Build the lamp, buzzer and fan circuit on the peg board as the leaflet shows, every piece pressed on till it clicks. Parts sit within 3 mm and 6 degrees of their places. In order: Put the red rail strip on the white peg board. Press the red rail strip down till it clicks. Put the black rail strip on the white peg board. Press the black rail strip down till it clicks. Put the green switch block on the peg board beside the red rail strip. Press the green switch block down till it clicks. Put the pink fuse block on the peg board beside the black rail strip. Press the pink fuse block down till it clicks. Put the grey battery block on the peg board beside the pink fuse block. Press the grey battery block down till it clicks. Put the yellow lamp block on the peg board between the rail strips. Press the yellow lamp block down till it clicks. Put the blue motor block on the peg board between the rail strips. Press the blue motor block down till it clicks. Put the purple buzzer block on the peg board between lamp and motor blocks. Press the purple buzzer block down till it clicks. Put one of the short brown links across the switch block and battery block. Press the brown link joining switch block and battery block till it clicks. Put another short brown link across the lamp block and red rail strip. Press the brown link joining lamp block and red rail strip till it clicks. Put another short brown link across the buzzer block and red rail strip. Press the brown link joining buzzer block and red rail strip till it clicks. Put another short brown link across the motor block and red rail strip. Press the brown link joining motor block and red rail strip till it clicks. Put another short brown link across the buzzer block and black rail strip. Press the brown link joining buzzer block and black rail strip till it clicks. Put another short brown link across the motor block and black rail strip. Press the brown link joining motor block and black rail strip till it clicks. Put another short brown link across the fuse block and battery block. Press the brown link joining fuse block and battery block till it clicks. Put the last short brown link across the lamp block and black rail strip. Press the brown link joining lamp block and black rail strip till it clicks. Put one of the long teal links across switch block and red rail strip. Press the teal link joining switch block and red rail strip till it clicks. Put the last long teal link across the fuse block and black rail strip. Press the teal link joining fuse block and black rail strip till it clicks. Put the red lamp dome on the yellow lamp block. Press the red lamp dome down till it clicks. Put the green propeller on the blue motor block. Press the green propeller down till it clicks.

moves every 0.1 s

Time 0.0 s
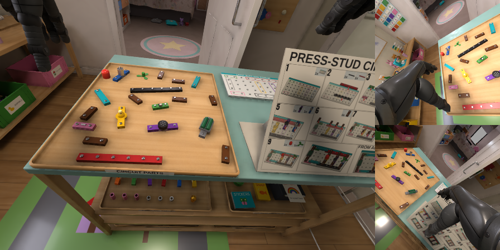C544 R558510302500600500470500595096t515488623i521606624m504606625r487607622l472604602e617520269 L445531315500600500530500405096t515512623i521394624m504394625r487393622l472396602e399516243 E481525

R499499499 L499499499
R500495497 L500495498e502501503
R500487495501500500500e501490497 L500486496501500500500e504503506
R501477494e500481496 L501475495e507499507
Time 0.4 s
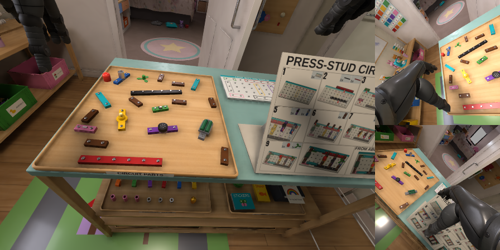C544 R558510302500600500470500595096t515488623i521606624m504606625r487607622l472604602e616520269 L445531316500600500531500405096t515512623i521394624m504394625r487393622l472396602e399518245 E481525

R500471495501500500500e498477499 L500469495501500500500e510495507
R500470497e496476500 L500470497e512491505
R499476499e497480500 L499478499e510491503
R499482500e499484500 L499484500e508491501
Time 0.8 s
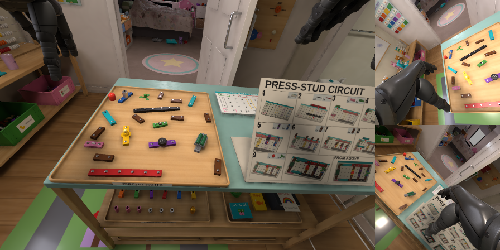C540 R555512311500600501469499595096t515488623i521606624m504606625r487607622l472604602e612524278 L441533323500600501531501405096t515512623i521394624m504394625r487393622l472396602e400529255 E481525

R499483501e499484500 L499484500e508490500
R499481500e499483500 L499482500e509490500
R498481500e498482500 L499482500e511491501
R498484501e500483498 L499486501e511494501
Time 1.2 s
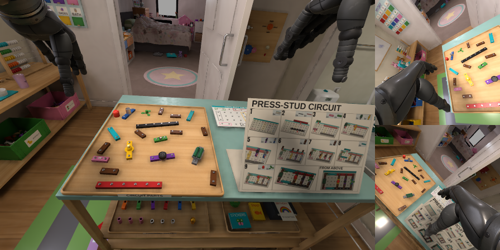C536 R551518319500600501468499595096t515488623i521606624m504606625r487607622l472604602e609530286 L438539332500600501532501405096t515512623i521394624m504394625r487393622l472396602e401538262 E481525

R498492503499500500500e501489498 L499494502499500500500e510502504
R498499502 L498501502e507508505
hold
R499498499
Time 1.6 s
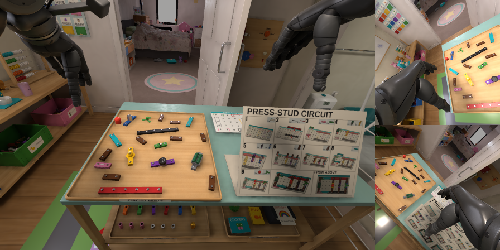C535 R550522323500600499468501595096t515488623i521606624m504606625r487607622l472604602e609532288 L437543335500600500532500405096t515512623i521394624m504394625r487393622l472396602e403543265 E481525

hold
hold
hold
Rr500499500
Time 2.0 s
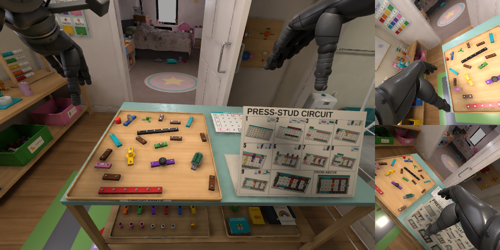C535 R550522323500600500468500595096t515488623i521606624m504606625r487607622l472604602e609532288 L437542335500600500532500405096t515512623i521394624m504394625r487393622l472396602e403543266 E481525

Ri501500500m501500500r500480501l501492504 L499499499
Ri502500500m502500500r501448487l503463506
Ri502500500r502437457l507439486
Rr502458447l506447460
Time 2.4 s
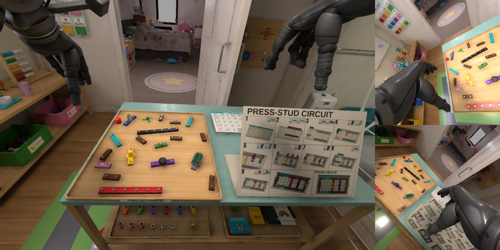C535 R550522323500600500468500595096t515488623i523605624m506606625r489544594l476552600e609532288 L437543335500600500532500405096t515512623i521394624m504394625r487393622l472396602e403543266 E481525

Rr502486461l505473456
Rr501499487l501496474
Rr500500498l500500491
Rr500500498
R498498498r500500498l500500498
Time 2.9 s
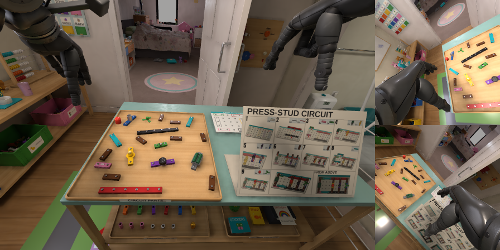C535 R550522323500600500468500595096t515488623i523606624m506606625r490540569l479539563e609532288 L437543335500600500532500405096t515512623i521394624m504394625r487393622l472396602e403543266 E481525

R496499498499500501500r500500498l500500498
R494500497498500504500r500500498
R491501496497501506500l500500498
R487502494495501508500e501500499
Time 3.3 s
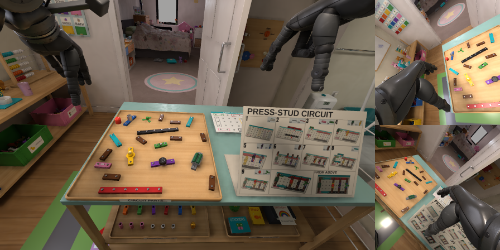C535 R548522322495600497469501595096t515488623i523606624m506606625r490540566l479538561e609532288 L437543335500600500532500405096t515512623i521394624m504394625r487393622l472396602e403543266 E481525

R483503493494501510500e502500498
R481503491492501512500e503502498
R479503489490502514500e504504498
R477502488487503516500e504504498
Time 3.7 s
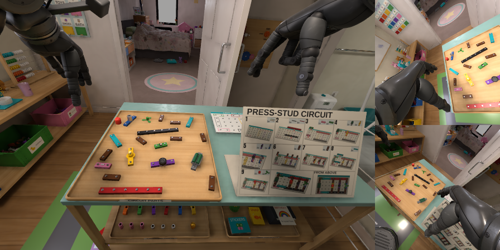C535 R540524319479597486470507595096t515488623i523606624m506606625r490540566l478539560e610533288 L437543335500600500532500405096t515512623i521394624m504394625r487393622l472396602e403543266 E481525

R474501486484504518500e504503497
R472499483481504520500e505505497
R472496481478506521500e505505497
R472493479474507522500e505503496
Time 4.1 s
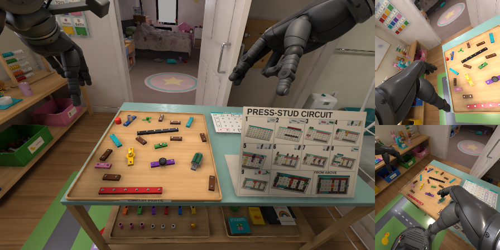C535 R529524313456584467472521593096t515488623i523606624m506606625r490540566l478539560e611534287 L437543335500600500532500405096t515512623i521394624m504394625r487393622l472396602e403543266 E481525

R473490479470508522500e505504496
R475485480466509522500e505504496
R476480481461510523500e505505496
R478475483457511523500e506507496
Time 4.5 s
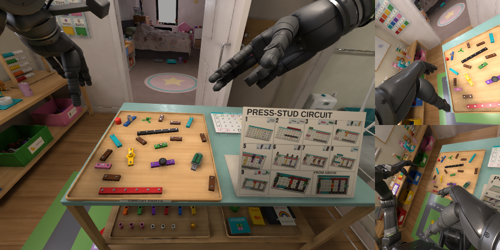C535 R516517303427538443470557576096t515488623i523606624m506606625r490540566l478539560e614536285 L437543335500600500532500405096t515512623i521394624m504394625r487393622l472396602e403543266 E481525

R482472488452512521500e506506495
R487469495447511520500e506506495
R491468502443511519500e506507495
R495468511440510517500e506507495
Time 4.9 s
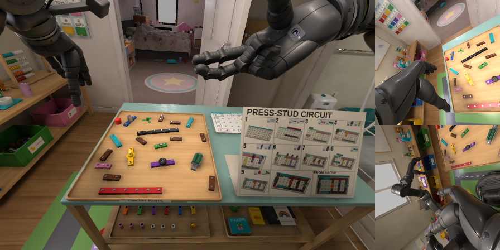C535 R510503301416474453458587527096t515488623i523606624m506606625r490540566l478539560e616539283 L437543335500600500532500405096t515512623i521394624m504394625r487393622l472396602e403543266 E481525

R499470519435509517500e505506495
R501474527432506517500e506508495
R499482530432503516500e503506498
R489492531435500514500e499503503
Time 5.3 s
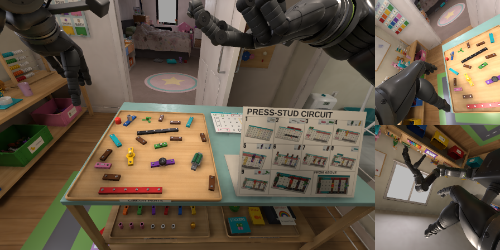C535 R510490314425435510439564454096t515488623i523606624m506606625r490540566l478539560e618541281 L437543335500600500532500405096t515512623i521394624m504394625r487393622l472396602e403543266 E481525

R474505526444499511500e492498510
R460516520452499507500e485495517
R454521516457501504500e481495521
R459519519457504503500e479494521
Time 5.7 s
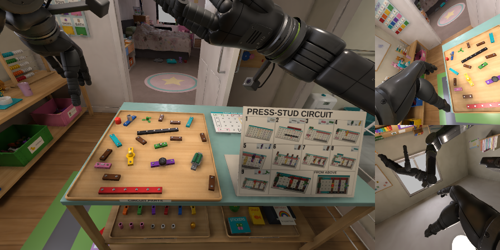C535 R497496326432451554434510426096t515488623i523606624m506606625r490540566l478539560e613539287 L437543335500600500532500405096t515512623i521394624m504394625r487393622l472396602e403543266 E481525

R474512526454506503500
R490507532449508504500
R501506533447510505500
R507509527449511504500
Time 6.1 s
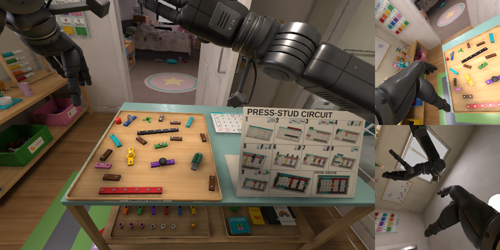C535 R491503340441498581427458446096t515488623i523606624m506606625r490540566l478539560e607537292 L437543335500600500532500405096t515512623i521394624m504394625r487393622l472396602e403543266 E481525

R509513519453511502500
R510516510459512500500
R512520504462514499500e495495502
R513520500465514498500
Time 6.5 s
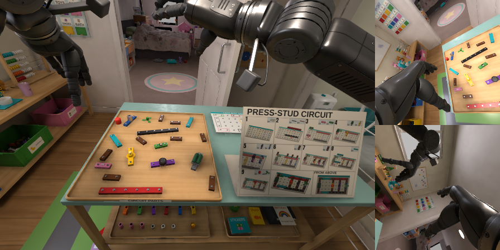C535 R496512346455547576423437493096t515488623i523606624m506606625r490540566l478539560e606533292 L437543335500600500532500405096t515512623i521394624m504394625r487393622l472396602e403543266 E481525

R514520496467514497500
R515518492470514497500
R517518488472515497500e497494500
R517517486474515497500e496495501
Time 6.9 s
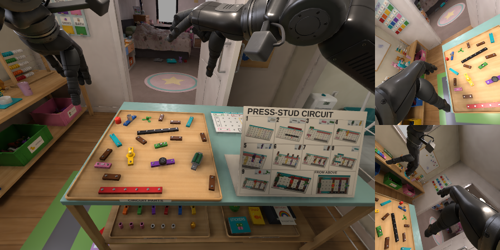C535 R503522342470578555424446536096t515488623i523606624m506606625r490540566l478539560e605530291 L437542335500600500532500405096t515512623i521394624m504394625r487393622l472396602e403543266 E481525

R517516484476515496500e495495502
R517514483478514495500
R517512482480513495500
R517510482482513496500
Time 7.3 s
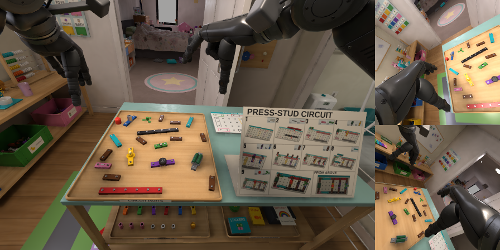C535 R510529336482592534430464562096t515488623i523606624m506606625r490540566l478539560e604529291 L437543335500600500532500405096t515512623i521394624m504394625r487393622l472396602e403543266 E481525

R516508482484512496500
R515507483486511495500e496496501
R513505484487510495500e495497503
R512504486489509495500
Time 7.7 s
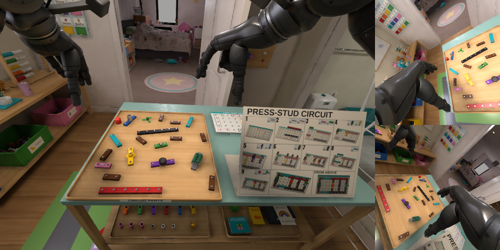C535 R517533328493599512442486580096t515488623i523606624m506606625r490540566l478539560e603527291 L437543335500600500532500405096t515512623i521394624m504394625r487393622l472396602e403543266 E481525

R510502487492508496500
R509501489493506497500
R507500491495505497500
R505500493496504498500
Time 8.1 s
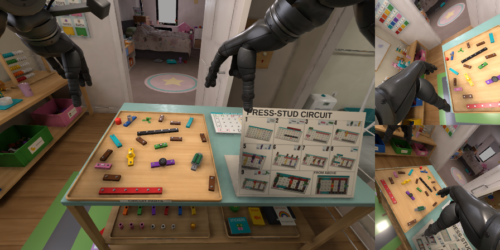C535 R521535324498600503449496586096t515488623i523606624m506606625r490540566l478539560e603526291 L437543335500600500532500405096t515512623i521394624m504394625r487393622l472396602e403544266 E481525

R503500494498503498500
R501499497499501499500
R500499498
hold
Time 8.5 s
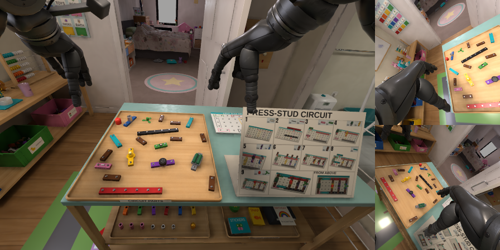C535 R523535323500600500452500588096t515488623i523606624m506606625r490540566l478539560e603525291 L437543335500600500532500405096t515512623i521394624m504394625r487393622l472396602e403543266 E481525

hold
hold
hold
R498498497
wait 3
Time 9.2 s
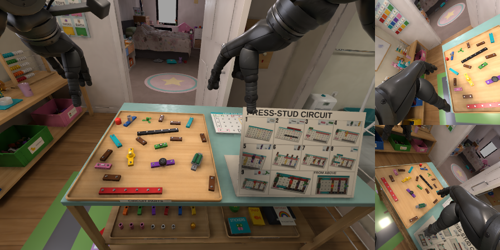C535 R523535322500600500452500588096t515488623i523606624m506606625r490540566l478539560e602525291 L437543335500600500532500405096t515512623i521394624m504394625r487393622l472396602e403543266 E481525

L493501498501501498500t500495501i500505501m500505500r500505500l500503502
L486504497502503496500t500490501i500510501m500511500r500511500l500508504e484507491
L475510495503505493500t500489501i500512501m500512500r500512500l500509504e472512482
L466515493504507491500t500487500i500512500m500512500r500512500l501508504e466521476
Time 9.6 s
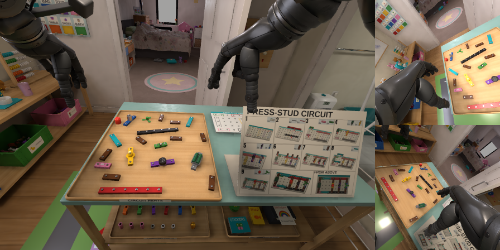C535 R523534322500600500452500588096t515488623i523606624m506606625r490540566l478539560e602525291 L432545334505600502528501404084t515503624i521404626m504404625r488403622l472403606e397546262 E481525

R499497498 L457525487504509488500t500488500i500511500m500512500r500512500l501506503e461535468
L451535481504510486500t500488500i500511500m500512500r500512500l500509503e458545459
L450542474503510486500t500487500i500511500m500512500r500512500l500510502
L454546469502509487500t500488500i500511500m500512500r500512500l500511500e468549449
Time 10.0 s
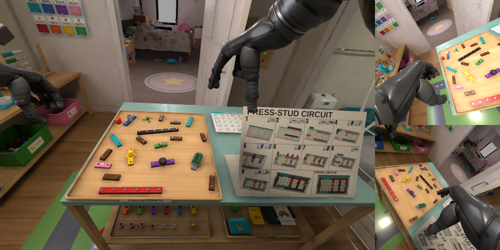C535 R523534322500600500452500588096t515488623i523606624m506606625r490540566l478539560e603525291 L414558327523597506515502401055t515488624i521419626m504418625r488418622l473416611e381562245 E481525

L461547465501508489500t500490500i500512500m500512500r500511500e476545447
L466551462500508491500t500492500i500505500m500505500r500505500l499503498
L472551460500508493500t500498500i500504500m500504500r500504500l499506499
L475553458499508494500t500498500l500505500
